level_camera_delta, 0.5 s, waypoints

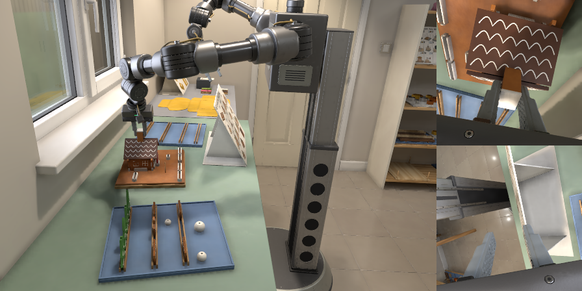R -5 295 1537, 46 84 -28, -87 49 4, 40. L -292 469 1248, -3 93 36, -100 1 -9, 24. Base. Camera 636, 1 38 92, 100 -3 0

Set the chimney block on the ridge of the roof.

R511492516 L501500499500500500518 B500500500
